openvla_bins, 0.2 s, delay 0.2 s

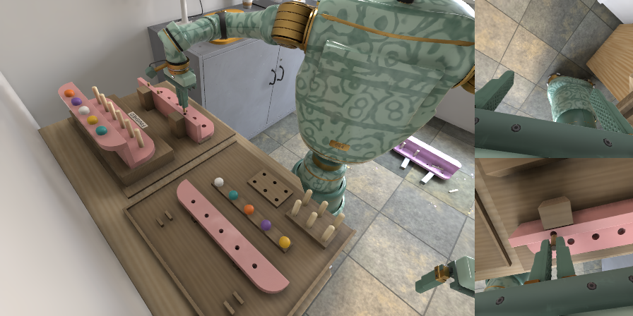R -184 -188 836, -5 68 73, -69 -55 47, 8. L 428 281 484, -5 67 74, -91 -34 25, 110. Base. Camera 638, 5 -68 -74

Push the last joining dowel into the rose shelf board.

128 133 134 128 128 128 0 128 128 128 128 128 128 255 128 128 128
